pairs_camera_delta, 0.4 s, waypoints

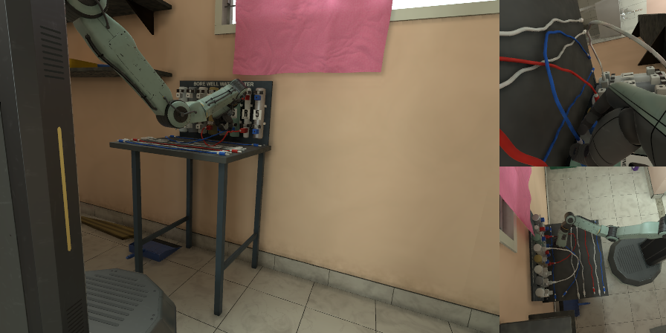R -121 -196 1384, 22 65 73, -91 -13 39, 6, tips 20 38 148, 21 75 150, 8 51 84, -13 49 75. Base. Camera 887, 5 -98 -20

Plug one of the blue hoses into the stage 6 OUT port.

position x=+0 y=+0 z=+0 rotation rx=-0.1 ry=-0.1 rz=+0.1 grip=-2 thumb thumb_x=-1 thumb_y=+2 thumb_z=+0 index index_x=+0 index_y=-4 index_z=+0 middle middle_x=+0 middle_y=+1 middle_z=+6 ring ring_x=+0 ring_y=-1 ring_z=+4 | base forward=+0 left=+0 turn_left=+0.0
